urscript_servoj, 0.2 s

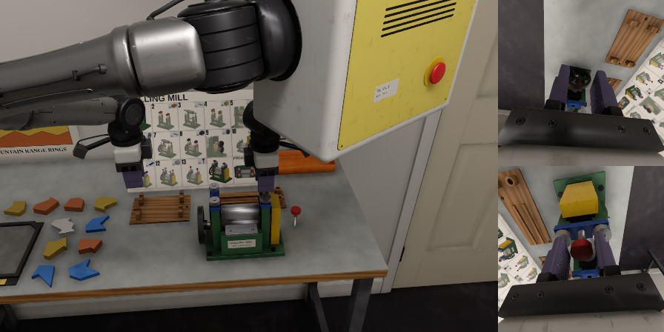R joints 37 18 -91 120 38 -100 37, 232 4 202, -1 -1 -100, -87 49 0, 35. L joints 74 58 -112 122 62 -66 -47, 371 272 249, 0 0 -100, 88 -47 0, 31. Torso joints 703. Base. Camera -422 521 830, 66 -48 -57, -59 -81 -1
servoj([0.6446, 0.3096, -1.5855, 2.0930, 0.6596, -1.7432, 0.6544]) # right
rq_move(159) # right
servoj([1.2936, 1.0206, -1.9473, 2.1222, 1.0908, -1.1434, -0.8283]) # left
rq_move(171) # left
set_torso([0.703])
set_base([0.000, 0.000, 0.0000])

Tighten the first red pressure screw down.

servoj([0.7507, 0.3020, -1.6898, 2.0940, 0.7267, -1.6707, 0.2910]) # right
